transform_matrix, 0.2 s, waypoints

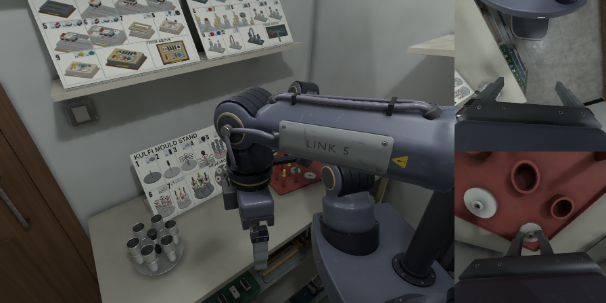R 211 -772 28, 17 -12 -98, 54 84 -1, 30. L 377 24 376, 0 0 -100, 0 100 0, 110. Base. Camera 424 317 727, -5 -86 -51, -99 11 -9
right matrix: -0.824 0.541 0.169 0.211 0.528 0.841 -0.116 -0.772 -0.204 -0.006 -0.979 0.028; gripper: 0.030
left matrix: -1.000 0.000 -0.002 0.377 0.000 1.000 0.002 0.024 0.002 0.002 -1.000 0.376; gripper: 0.110
base: 0.000 0.000 0.000

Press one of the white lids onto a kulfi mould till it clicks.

right matrix: -0.813 0.558 0.165 0.211 0.545 0.830 -0.118 -0.772 -0.203 -0.006 -0.979 0.028; gripper: 0.000
left matrix: -1.000 0.000 -0.001 0.377 0.000 1.000 0.001 0.024 0.001 0.001 -1.000 0.376
